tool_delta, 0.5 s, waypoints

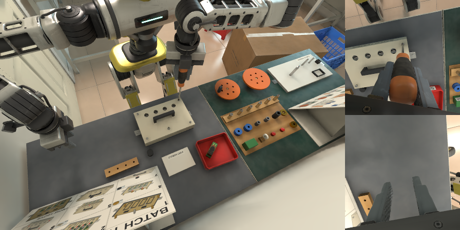R -309 539 191, 0 100 0, -40 0 91, 32. L 54 448 398, 0 100 0, 100 0 0, 29. Base. Camera 1451, 4 88 48, 100 -5 0

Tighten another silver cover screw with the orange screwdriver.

R500500500 L501499496500500575473 B500500500
